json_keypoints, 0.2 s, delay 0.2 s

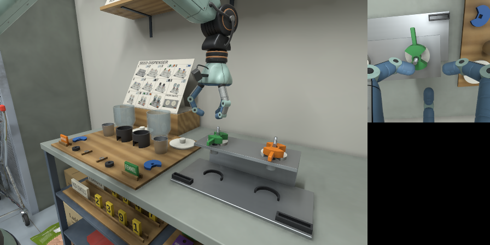R 501 -206 184, -5 0 -100, 58 81 -3, 47, tips 0 -32 133, 28 16 132, -27 16 132. Base. Camera 15 -434 311, 80 54 -26, 56 -83 0
{"arm": {"points": [507.5, -206.4, 304.2, 481.7, -233.6, 185.4, 521.0, -178.8, 183.4], "thumb": [0.0, -31.9, 132.6], "index": [27.8, 15.7, 132.4], "middle": [-27.2, 15.7, 132.1]}, "base": [0.0, 0.0, 0.000]}

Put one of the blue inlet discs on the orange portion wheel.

{"arm": {"points": [490.4, -97.2, 287.0, 458.1, -116.2, 168.1, 513.4, -77.8, 166.1], "thumb": [0.0, -31.8, 132.6], "index": [28.4, 16.2, 132.4], "middle": [-27.7, 15.9, 132.0]}, "base": [-0.1, 0.2, 0.000]}
